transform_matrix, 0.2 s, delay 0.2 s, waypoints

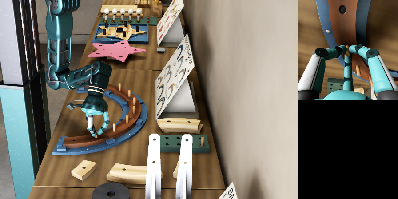R 231 -158 906, 0 0 -100, 17 99 0, 8, tips 0 -13 151, 10 6 152, -11 6 152. Base. Camera 635 -1575 1788, -12 88 -45, 99 15 2
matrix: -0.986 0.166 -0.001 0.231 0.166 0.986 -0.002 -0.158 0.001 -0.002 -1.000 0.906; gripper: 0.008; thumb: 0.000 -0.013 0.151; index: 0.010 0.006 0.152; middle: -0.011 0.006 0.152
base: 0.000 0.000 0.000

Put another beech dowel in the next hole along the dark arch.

matrix: -0.988 0.152 0.001 0.231 0.152 0.988 -0.003 -0.158 -0.001 -0.002 -1.000 0.905; gripper: 0.012; thumb: 0.000 -0.015 0.152; index: 0.011 0.006 0.152; middle: -0.012 0.007 0.152
